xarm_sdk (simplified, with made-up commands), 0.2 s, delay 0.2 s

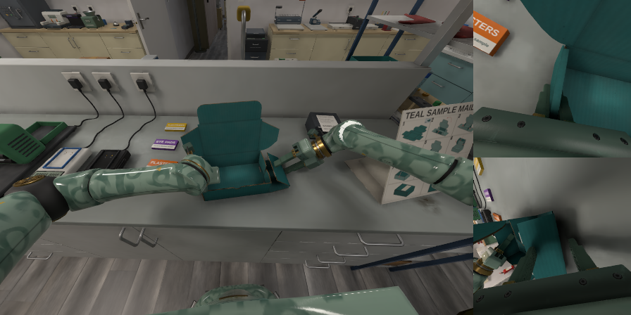R 485 -200 39, 7 71 -70, 5 -71 -71, 59. L 472 79 20, 53 3 -85, 6 -100 1, 9. Base. Head -5 49. Camera 153 -7 484, 66 -5 -75, -8 -100 0
right.set_servo_cartesian([485.0, -200.3, 39.5, -135.0, -4.6, -0.7])
right.set_gripper_position(457)
left.set_servo_cartesian([472.3, 79.1, 20.3, 179.6, -32.2, 3.7])
left.set_gripper_position(72)
base.move(0.0, 0.0, 0.0)
head.move(-4.8, 48.7)

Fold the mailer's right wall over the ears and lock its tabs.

right.set_servo_cartesian([484.7, -183.4, 50.1, -131.9, -5.5, -2.1])
right.set_gripper_position(395)
left.set_servo_cartesian([473.0, 78.5, 14.0, 179.2, -32.4, 3.9])
left.set_gripper_position(59)
head.move(-4.6, 48.7)
